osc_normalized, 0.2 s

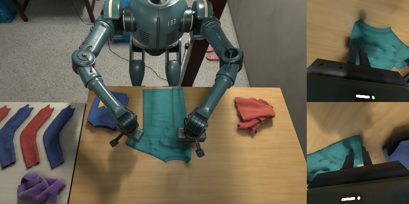R 583 -121 15, 0 0 -100, -51 -86 0, 24. L 620 127 61, 8 0 -100, -1 -100 0, 11. Base. Camera 804 -35 859, -43 2 -90, 1 100 2

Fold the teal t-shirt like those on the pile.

[0.000, 0.000, 0.000, 0.000, 0.000, 0.000, 0.56, -0.183, -0.010, 0.053, 0.000, 0.038, 0.000, 0.70, 0.000, 0.000, 0.000]
